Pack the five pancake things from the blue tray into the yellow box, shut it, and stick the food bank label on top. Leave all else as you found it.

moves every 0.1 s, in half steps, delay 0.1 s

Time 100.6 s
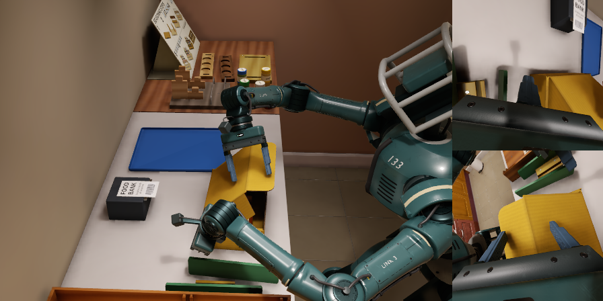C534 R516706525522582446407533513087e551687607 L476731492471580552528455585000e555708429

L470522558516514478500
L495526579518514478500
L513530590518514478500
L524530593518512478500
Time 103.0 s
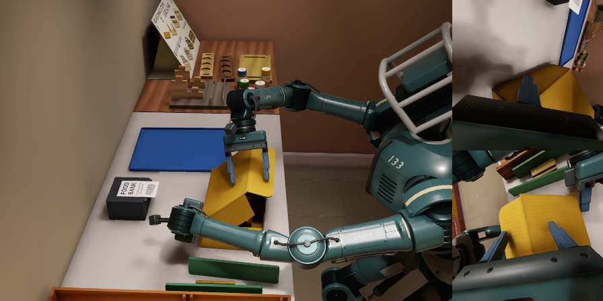C534 R514710525511585448402519510082e552687610 L475741521507567574524427564000e544709462

R489522504504500532484
R492520502504500532500
R499522503505500530492
R501520502504500528500
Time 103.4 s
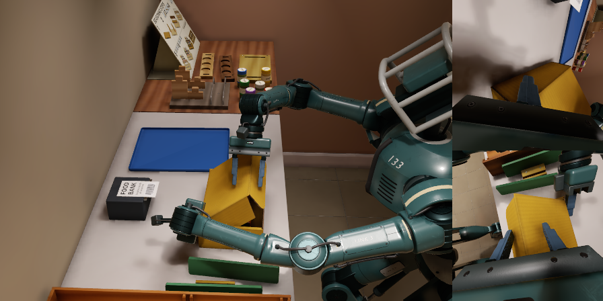C534 R513714526491586450401495509059e554688616 L476741521506567574523427564000e545710460

R503518501503500524500
R498512501
R494508502501502504500
R494504502501502502500
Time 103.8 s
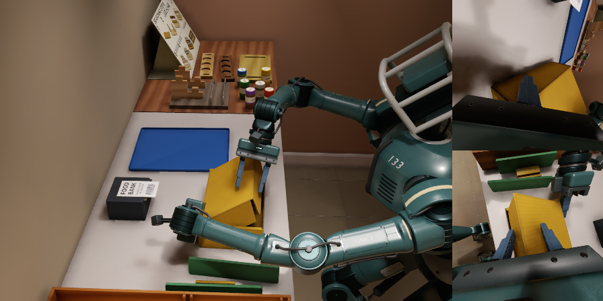C534 R514717526478585452403479509052e556689619 L476741521507567574523427564000e545710460

R496504501
R496504501501500502500
hold
hold
R497518505502498512500
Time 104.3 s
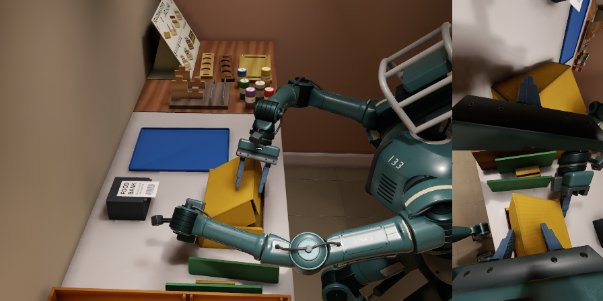C534 R514717526477585452403479509052e556689619 L476741521507567574523427564000e545710460

R498532507503496524500
R502536506504498526500
R505534503504500526500
R505530503503502522500
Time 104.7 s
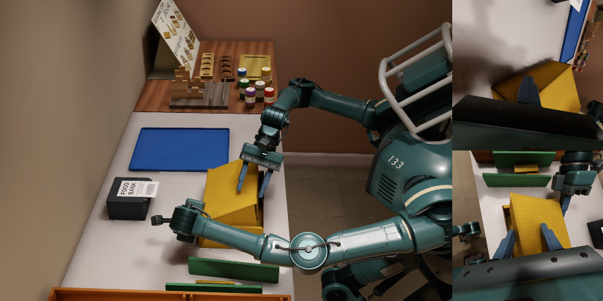C534 R515722526468582452406466506052e557691622 L476741521507567574523427564000e545710460

R503526501501502516513
R506516500499500498500
R511510501498500480524
R515506500498500473500
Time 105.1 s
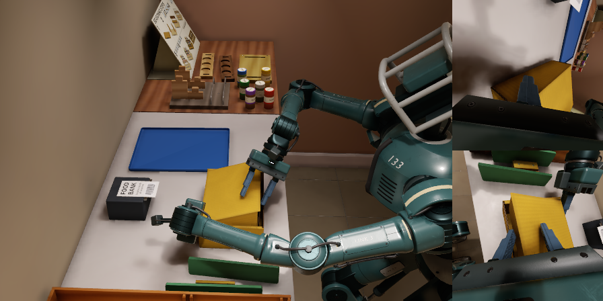C534 R517726526461579452409458506053e558693625 L476741521507567574523427564000e545710460

R516506499498500473500
R510504499499500482500
hold
hold
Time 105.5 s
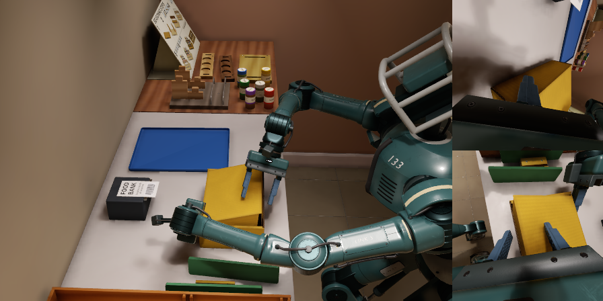C534 R519727526474583451404474507071e558694624 L476741521507567574523427564000e545710460

hold
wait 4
R501500497
hold
hold
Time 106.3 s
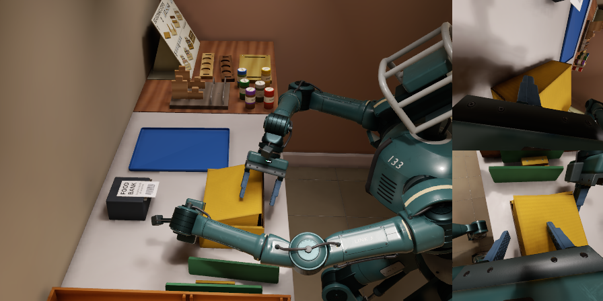C534 R519727526475584451403475507076e558694623 L476741521507567574523427564000e545710460

hold
R504516505501498502500 L489494499
R507532508501496502500 L477486494
R507538508 L483472484
R503536503501498498500 L492460469
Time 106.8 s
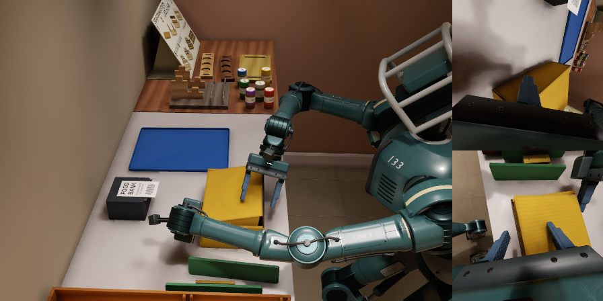C534 R520730526475583451404474505076e558695624 L474740520507567574523427564000e544707464

R502528499 L497448455
R502520499 L498442453
R502512499 L499454463
L499472477
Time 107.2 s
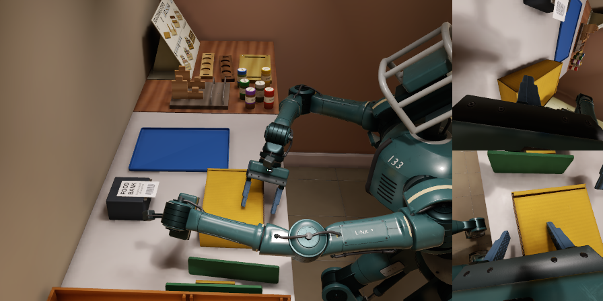C534 R521736527476584451404474504076e559698625 L473729512507567574523427564000e543701460

L498488488
hold
hold
hold
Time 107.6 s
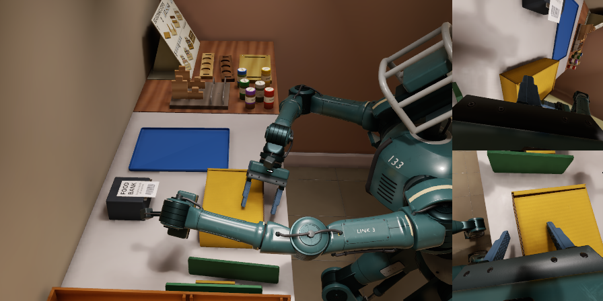C534 R521736527475583451404473504076e559698625 L473725509507567574523427564000e543699459

hold
R500480500505504503500e495474497 L509494495495510512500
R499450503509506508500 L516488491491520524500
R494424502509506516500 L521484487490522528500
R487422506510508518500 L522484489490522528500
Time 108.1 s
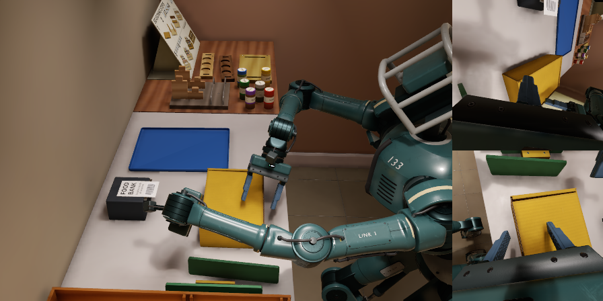C534 R520729527470584455405469505076e558694624 L475723507506571570538433564000e544700455

R471438509512508519500 L520486490490524528500
R452462515512508519500 L520486490490524528500
R428484524512510519500 L519486488490522528500
R409498532515510521500 L519486488492522528500
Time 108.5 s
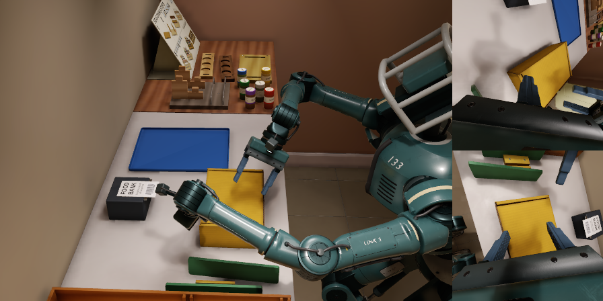C534 R512717530455582465411454508076e557685622 L480720505501578563562450560000e546701447

R399502533515510522500 L518484490492524528500
R395504534514510525500 L517484488490522528500
R395504534514510525500 L518484490490522528500
R395504534514510525500 L518484490492522528500
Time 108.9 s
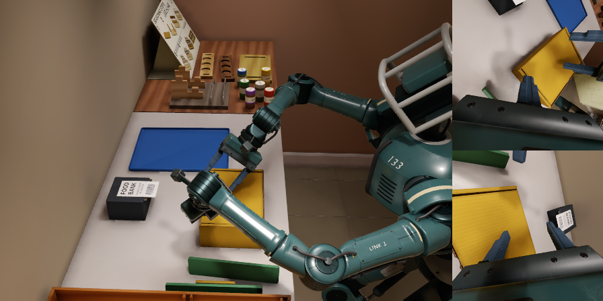C534 R490718537439576478421439508076e556685618 L484716503494582557581470551000e548701440

R395504534516510524500e487502473 L519484488492522528500
R398504536516510524500e486502469 L519484488489522526500
R403502532513508523500e486506467 L516486491491522526500
R413508529513508521474 L513488494492518521500
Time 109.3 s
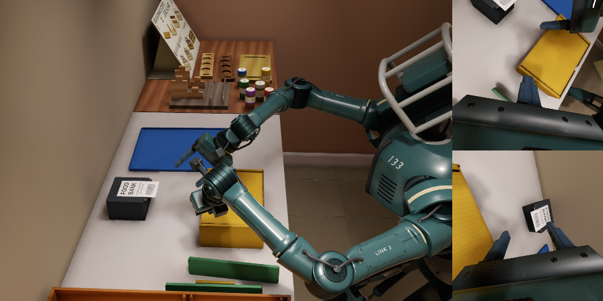C534 R467718545425565491434425506076e553685612 L488713500486584553592492537000e551700434

R434520523510508520500 L509492495495510512500
R454534514510508518500
R473538506509506514500 L500500500
R486534502505504511500 L498502501500500500500
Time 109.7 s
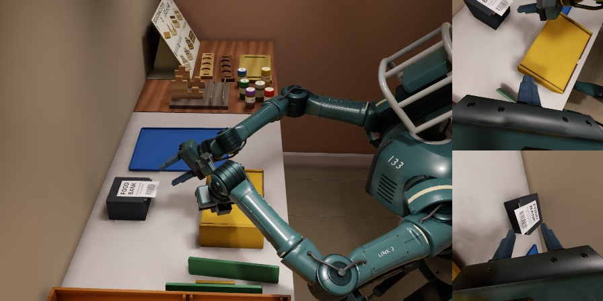C534 R453724549416555501445416503050e550689605 L489711499483584552595500531000e552700431

R494520502
hold
R500500500
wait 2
R484508501
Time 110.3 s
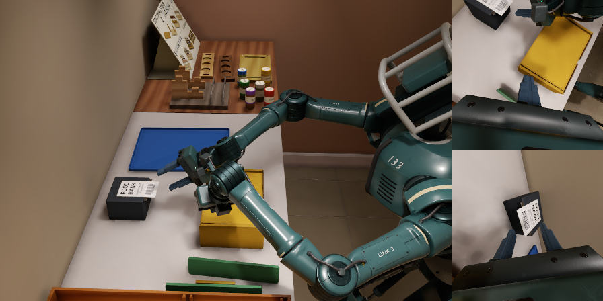C534 R452727549414551503449414502050e549692604 L489712499483584551595501531000e552700431

R467516502
R463520501 L500500500
R467518502
R471516501
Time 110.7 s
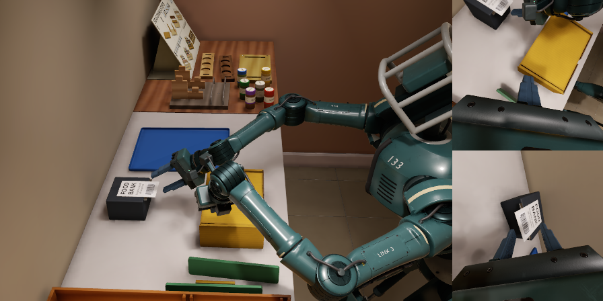C534 R446730549414552503448414502050e548694600 L489712499483584551595500531000e552700431

R475516499
hold
R498502501
hold
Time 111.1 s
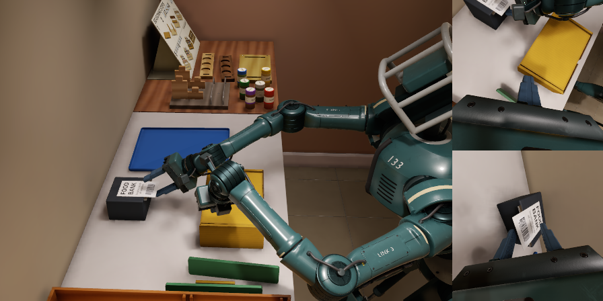C534 R441733549414552502448414502050e547697595 L489712499483584551595500531000e552700431

R498500501500500500460
R498500501500500500460
R500500500500500500460
R502500499500500500461
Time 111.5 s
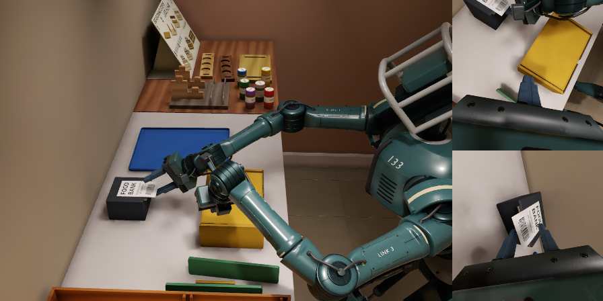C534 R441733550414552502448414502039e547697594 L489712499483584551595500531000e552700431

hold
hold
hold
hold
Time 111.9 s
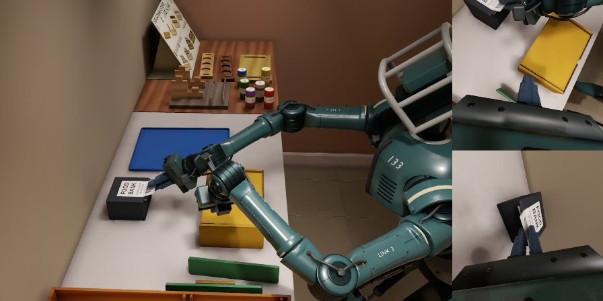C534 R441733549414552502448414502003e547697595 L489712499483584551595500531000e552700431

hold
hold
hold
hold
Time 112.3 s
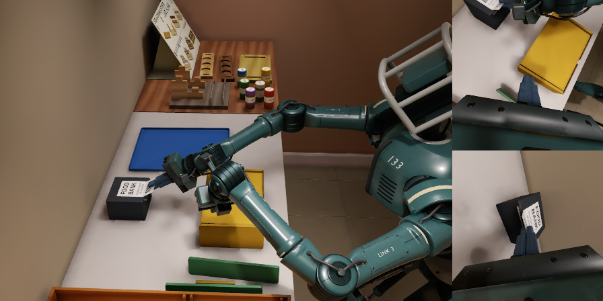C534 R441733549414551502449414501000e547697595 L489712499483584551595500531000e552700431

R501492502
R502480499
R503470501
R504468501
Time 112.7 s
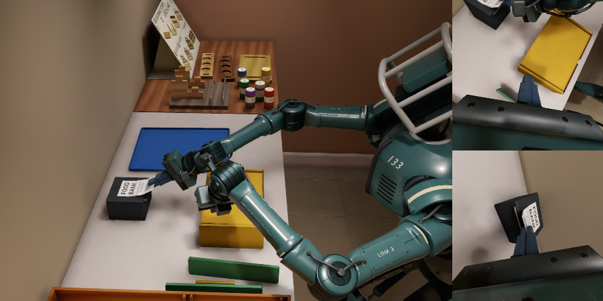C534 R441730549414551502449414502000e547695595 L489712499483584551595500531000e552700431

R510456499
R518442497
R530438497
R543442497
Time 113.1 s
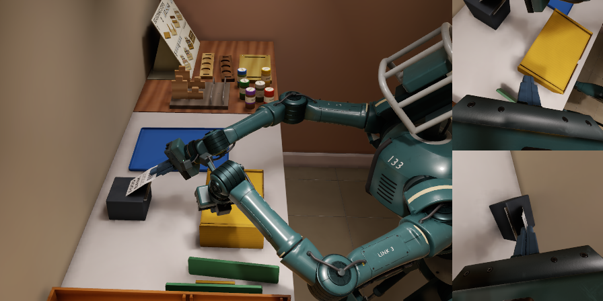C534 R445719549414552503449414502000e548690597 L489712499483584552595500531000e552700431

R560462492
R578482488 L501502502
R592494486 L501510518
R600500484 L502520539
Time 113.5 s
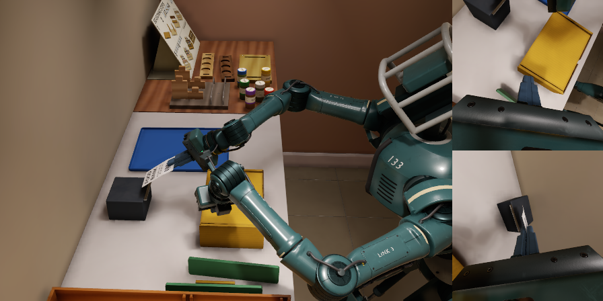C534 R460712548414551503449414502000e551685606 L489712500483584552595500531000e552700431

R602502483e513486529 L501530558
R602504483e515482527 L501538571
R602504485 L504538574
R602502485 L504534568
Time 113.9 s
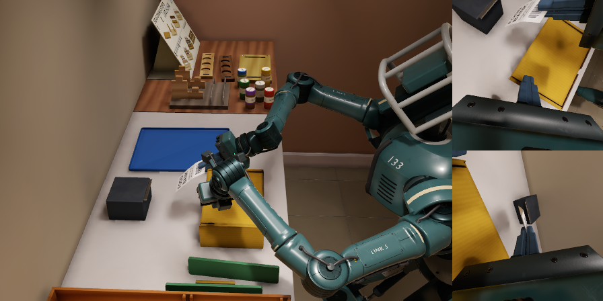C534 R482712544414551502449414502000e554682614 L489719514483584551595500531000e550703437

R602502483 L503524549
R593502484 L501516529
R569502487 L500508513
R544502493
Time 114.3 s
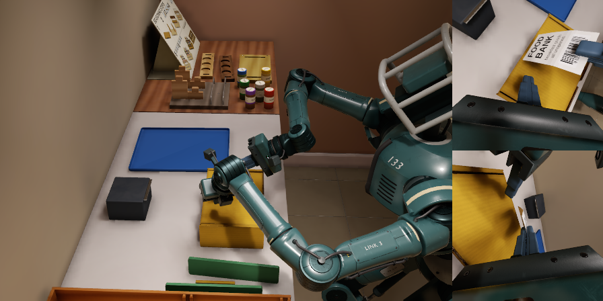C534 R504712541414551502449414502000e555680616 L490724523483584551595501531000e547705444

R522502495
hold
hold
hold
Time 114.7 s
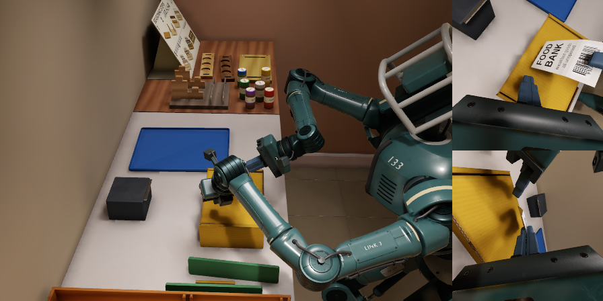C534 R508712541414551503449414502000e555679615 L490724523482584551595501531000e547705444

R500520500 L501502518
R502538499 L504504539
R506542500 L505504549
R512536498 L505504549
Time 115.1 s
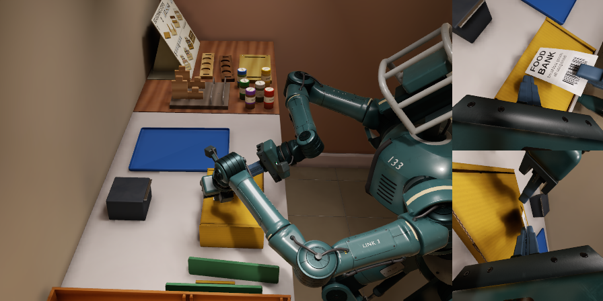C534 R508717541414551503449414502000e554681615 L490725529483584551595501531000e546705447

R516532499 L506508546
R516532499 L504516541
R513530500 L504522534502500499500
R508528500 L504524528
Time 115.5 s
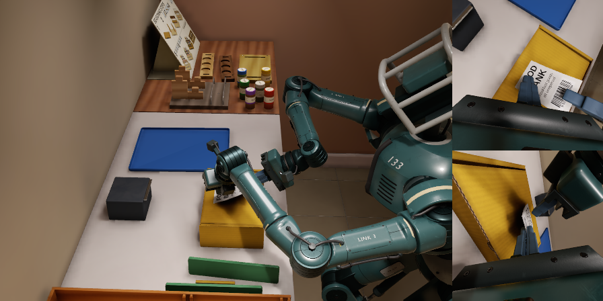C534 R511724540414551502449414502000e553685614 L491727538482584551595501531000e545705454

R506524500 L503522518
R506522500 L500520508
L501518502
R500504500 L500514500
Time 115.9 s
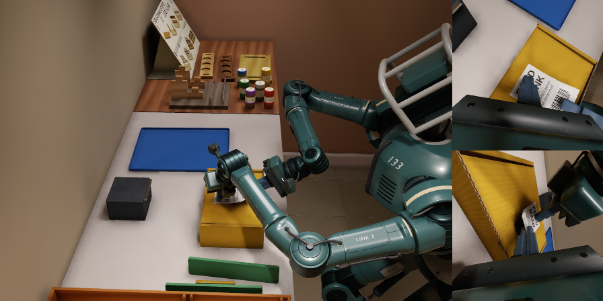C534 R513729540414551503449414502000e553688613 L492732542482584552595501531000e544707456

L500514500
hold
hold
R500498500500500500514
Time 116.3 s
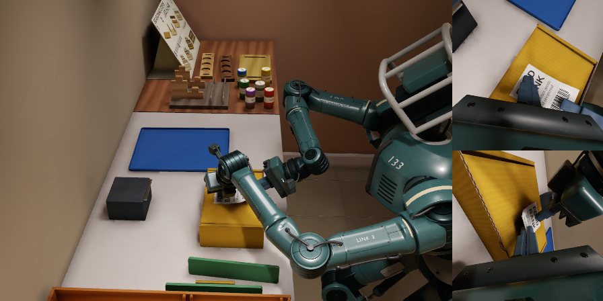C534 R513730540414551503449414502000e553689613 L492732542482583552595501531000e545708456

R500496500 L500512500
hold
R502498499
R516492499
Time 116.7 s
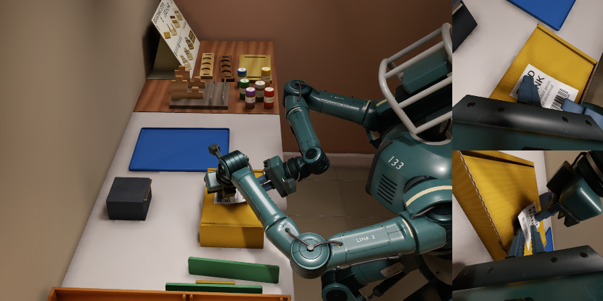C534 R513729540414551503449414502014e553688613 L492732542482583552595501531000e545708456

R534484500e500482494
R540480502499500498500e503466495
R538482507501496496500e509458501 L500508500
R523484520503488489500e523464535 L504496499
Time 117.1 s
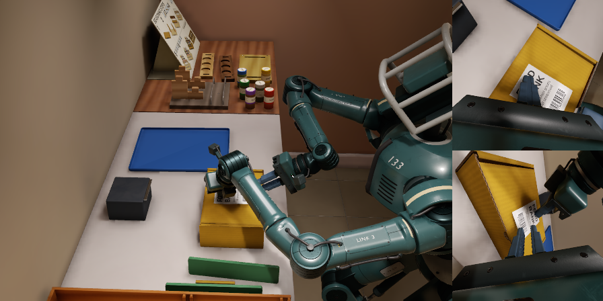C534 R520725541415552502448415501014e553684612 L492732542482583552595501531000e545708456

R505488536505480482540 L510484499
R497488545505474482540 L529480499
R498488547503468482540 L544490499
R496486549500466485540 L539506498
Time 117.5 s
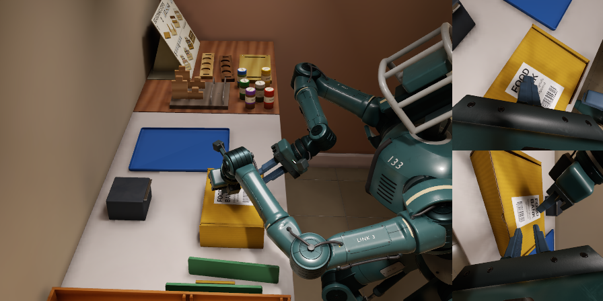C534 R522723549422562491439422489028e561679626 L496729542482584552595501531000e545707454

R494486550499466490537 L525514499
R495488544500470492500 L513518500
R496490535500478494500 L506520498
R498494520501488496500 L501514497
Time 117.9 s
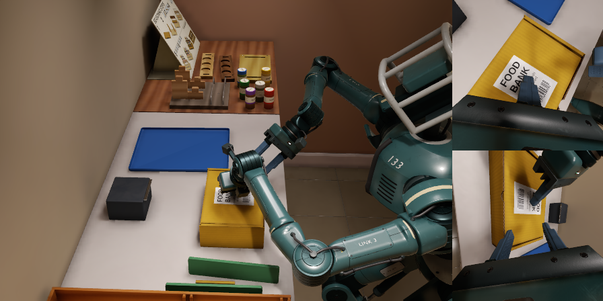C534 R521720559432568473437427475064e578681645 L501732542482584552595501531000e546709451

L501508497
L504496499
L512482498
L529478499
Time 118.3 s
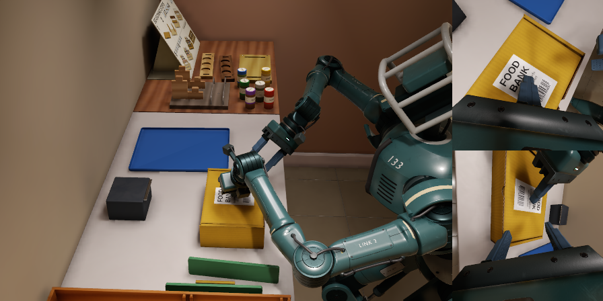C534 R521719560434569471436428472069e582682647 L502731541482584552595501531000e546709450

L543490497
L539506498
L525516499
L513520500
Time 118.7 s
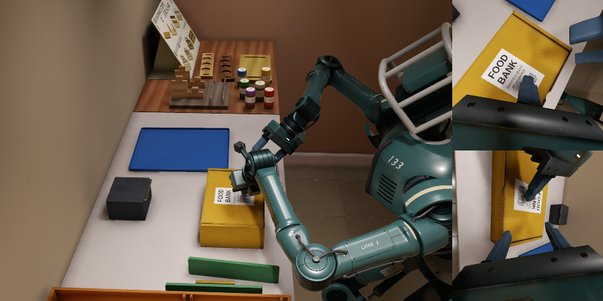C534 R521719560434569471436428472069e582682647 L509730541482584552595501531000e547709448

L506520500
L502514499
hold
hold
L499488498
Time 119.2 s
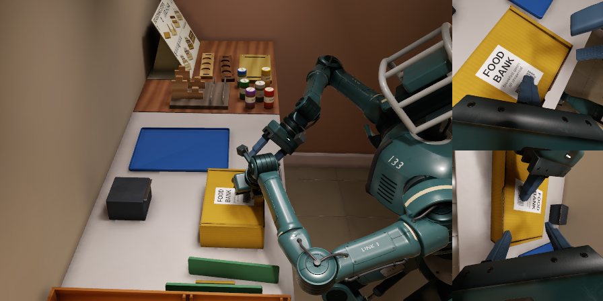C534 R521719560434569471437428472069e582682647 L511732541482583552595501531000e547711447

L501468496497500497540
L500456485499500498540
L496460468500500500540
R500500500 L494470441500500500540
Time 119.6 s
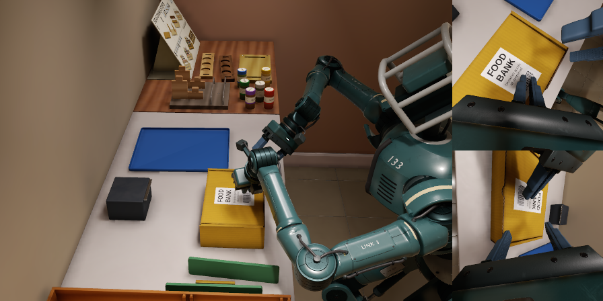C534 R521719560434569471436428472069e582682647 L511727540483584552595500531013e547707446

L495476422500500500540
L496480411500502500539
L495480408
L495480409498500501500
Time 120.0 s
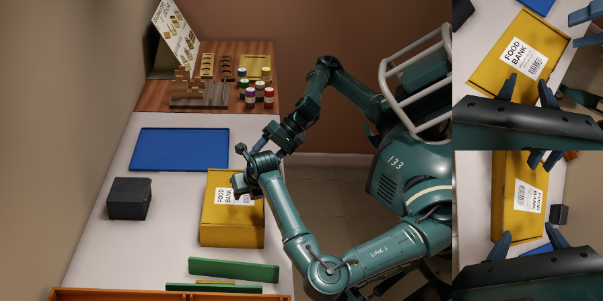C534 R521719560434569471437428472069e582682647 L510721524483584552595500531049e551706435

L496480418
L496484439
L497492463
L499496482
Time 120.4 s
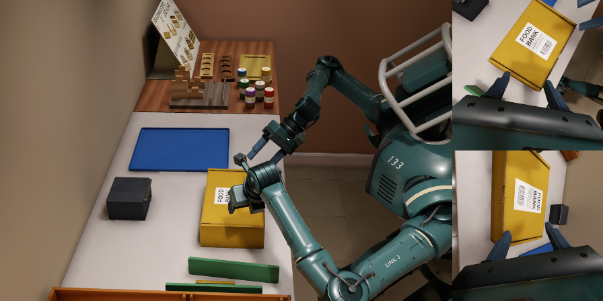C534 R521719560434569471436428472069e582682647 L509716506483584552595500531070e558704424

hold
hold
hold
hold
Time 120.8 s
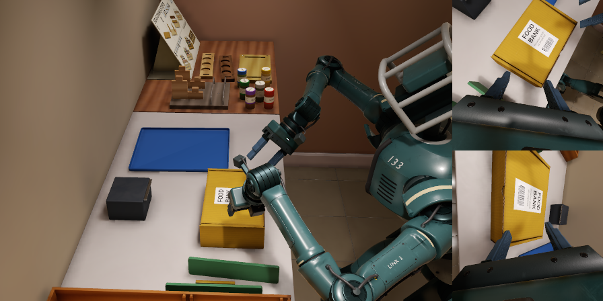C534 R521719560434569471436428472069e582682647 L509716504483584552595500531070e559704422

hold
hold
hold
hold
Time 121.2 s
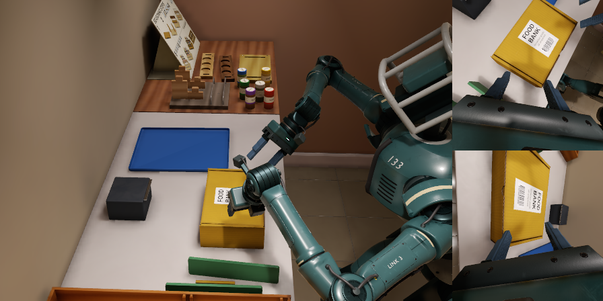C534 R521719560434569471436428472069e582682647 L509716504483584551595500531070e559704422

hold
hold
hold
hold
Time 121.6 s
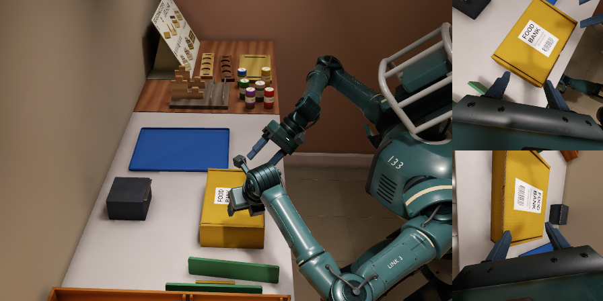C534 R521719560434569471436428472069e582682647 L509716504483584551595500531070e559704422

done
